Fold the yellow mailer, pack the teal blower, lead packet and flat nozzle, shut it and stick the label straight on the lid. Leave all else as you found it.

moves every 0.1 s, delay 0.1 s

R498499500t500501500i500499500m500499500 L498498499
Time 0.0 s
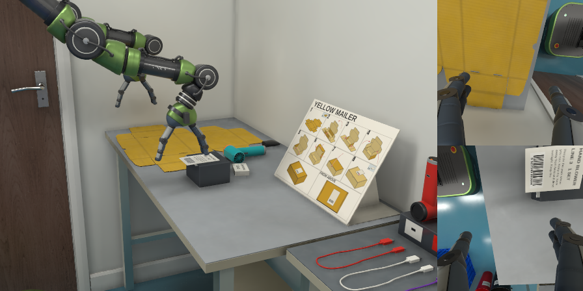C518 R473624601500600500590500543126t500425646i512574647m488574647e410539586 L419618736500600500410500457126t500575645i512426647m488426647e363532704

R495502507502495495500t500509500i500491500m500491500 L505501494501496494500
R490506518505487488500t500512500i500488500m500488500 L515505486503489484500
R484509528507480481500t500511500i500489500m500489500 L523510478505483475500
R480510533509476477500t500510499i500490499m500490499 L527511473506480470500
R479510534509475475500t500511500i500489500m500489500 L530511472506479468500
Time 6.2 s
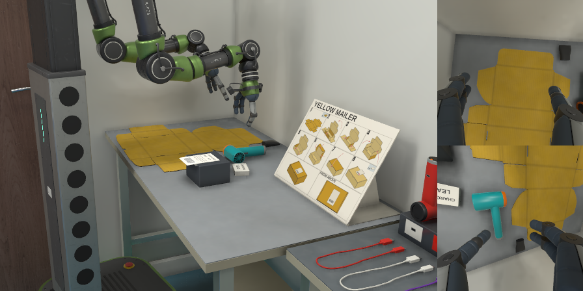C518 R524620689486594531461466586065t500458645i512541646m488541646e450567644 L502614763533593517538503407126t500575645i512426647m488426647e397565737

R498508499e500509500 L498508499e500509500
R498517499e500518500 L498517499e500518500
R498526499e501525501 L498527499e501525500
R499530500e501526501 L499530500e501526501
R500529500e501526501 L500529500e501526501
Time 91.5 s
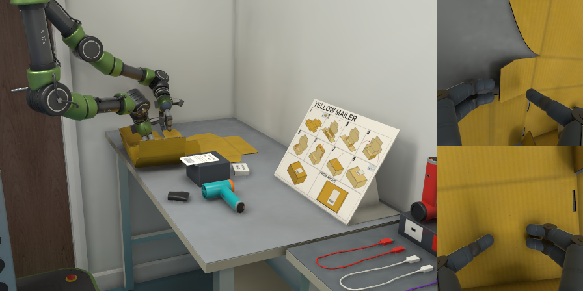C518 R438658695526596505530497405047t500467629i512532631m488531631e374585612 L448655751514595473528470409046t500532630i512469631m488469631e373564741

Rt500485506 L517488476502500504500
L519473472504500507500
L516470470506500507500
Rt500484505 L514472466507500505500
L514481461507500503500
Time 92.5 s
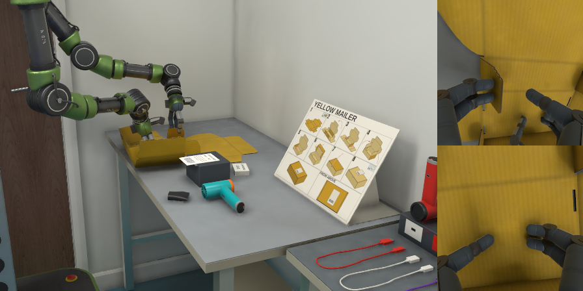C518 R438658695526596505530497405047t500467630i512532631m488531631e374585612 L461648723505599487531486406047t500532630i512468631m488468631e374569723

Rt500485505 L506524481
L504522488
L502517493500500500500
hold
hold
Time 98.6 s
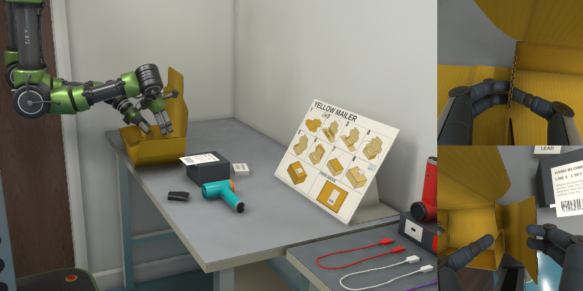C518 R457623651524592530537520409047t500467630i512532631m488531631e366585608 L434651732561576520531500405000t500507629i512493630m488492631e318585706

R524519449506498500500
R516532467505498501500
R506541487504498501500
R496533510505498502500 Li500504499m500508494
R491516526505498502500
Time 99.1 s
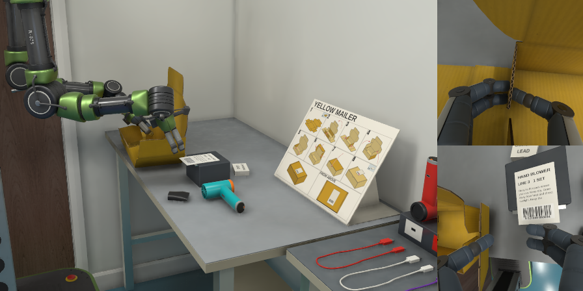C518 R464634636521589540540529413047t500467630i512532631m488531631e374585608 L434651732561576520531500405000t500507629i512493630m488492631e317585706

R488502536506498502500
R486497539506498502500 L498502500500501499500
R486497539507498501500 L498502500501501495500
R487498539507497500500t500500499 L499502500503500491500
R487500537508497499500 L500503500502500492500
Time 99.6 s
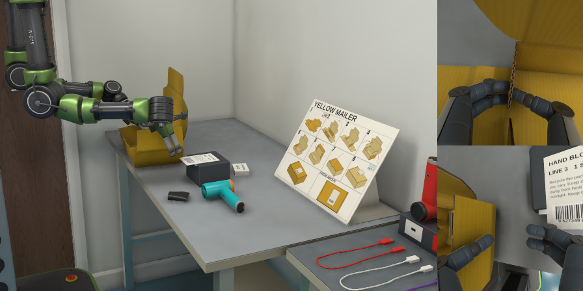C518 R460635651518586548542538417047t500467630i512532631m488531631e371585609 L434651732564574520531500405000t500507629i512493630m488492630e316585705

R489501534507497499500 L502505501501500497500
R491502527506498499500 L505509502499500502500
R494503521504499498500 L507513503498500506500
R495504516503499498500 L509517504497500507500
R496504515503500498500t500500501 L511519504497500507500i500506497m500507498
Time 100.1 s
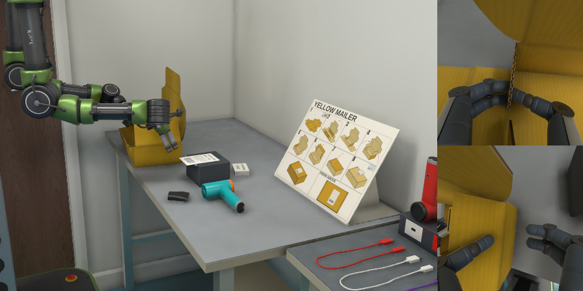C518 R456636664518581556546544422047t500468629i512532631m488531631e370585609 L435652732565573521531500405000t500506627i512492630m488491629e319585706

R496504515503499498500 L511522505
R496505516503499498500 L511522504
R497506515502499498500t500497501 L508519504
R497507515502499498500t500497501
R497507515503499497500t500496502
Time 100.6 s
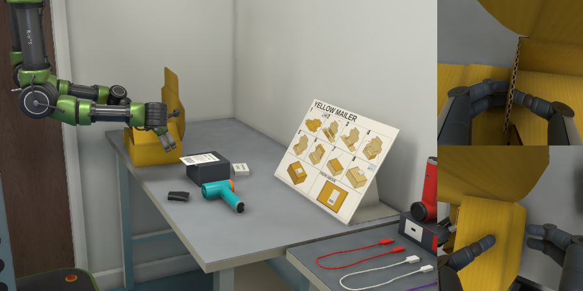C518 R454637669519578559548545425044t500470628i512532631m488531631e369585608 L438657734561577519531499405000t500506626i512492629m488491629e324585709

R497509515503499497500
R498513514504499495500t500495502
R498516512504500493500
R495516508499503490500
R491514504492507488500 L502510501
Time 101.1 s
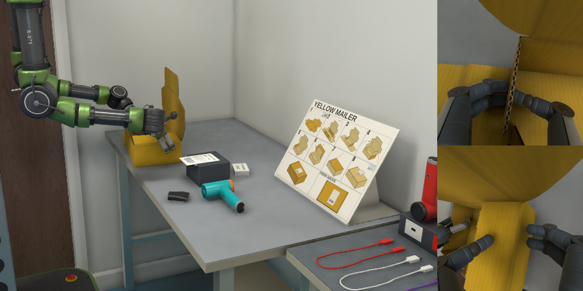C518 R453641675524573564552546428048t500466630i512532631m488531631e367585608 L438657734561577519531499405000t500506626i512492629m488490630e324585709

R489512502487510487500
R490511501486512486500
R494512501486513486500t500501500
R499513501487512486500t500502500
R502510501491509490500
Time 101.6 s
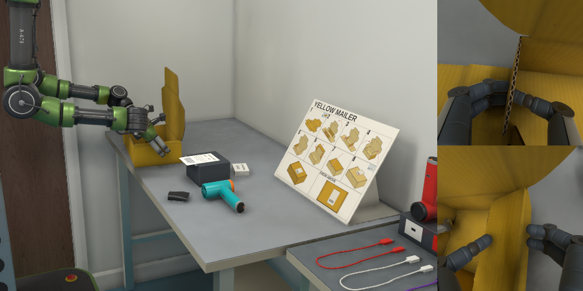C518 R449646675547576545546523414049t500465630i512532631m488531631e355584601 L438657734561577519531500405000t500506626i512492629m488490630e324585709

Rt500502500
Rt500502500
hold
Rt500502499
R502502500499500500500t500501500i500497499m500496500 Lt500493497i500507497m500509497
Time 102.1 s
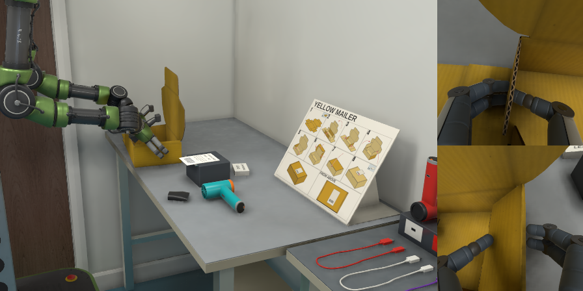C518 R450648675554575538542515411048t500467630i512532631m488531631e354583600 L438657734561577519531499405000t500506626i512492629m488490630e324585709

R504504498496504499500t500500501i500496499m500495500 L502506501500500501500t500488493i500511495m500513494
R506506497493507498500t500500501i500495500m500495500 L501502501499500503500t500486490i500513493m500515492
R506507497492508497500i500495500m500495500 L501501501
R505506498494506498500i500495500m500495500 Lt500486491
R503505497496504498500i500495500m500495500
